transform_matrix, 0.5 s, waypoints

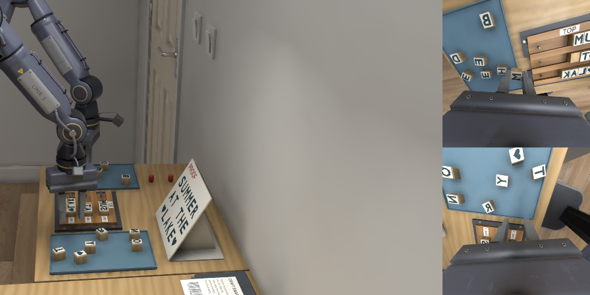R 423 -44 64, 0 0 -100, -92 -39 0, 33. L 419 237 70, 0 0 -100, -15 -99 0, 23. Base. Camera 644 -1494 796, 8 93 -35, 100 -6 8
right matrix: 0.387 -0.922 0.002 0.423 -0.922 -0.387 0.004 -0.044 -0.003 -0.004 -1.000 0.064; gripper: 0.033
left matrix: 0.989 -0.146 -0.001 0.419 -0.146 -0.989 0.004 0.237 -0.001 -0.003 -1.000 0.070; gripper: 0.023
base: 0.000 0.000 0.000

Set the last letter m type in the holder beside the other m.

right matrix: 0.512 -0.859 0.001 0.412 -0.859 -0.512 0.001 -0.136 0.000 -0.001 -1.000 0.055
left matrix: 0.341 -0.940 -0.005 0.468 -0.940 -0.341 -0.003 0.142 0.001 0.006 -1.000 0.063; gripper: 0.000
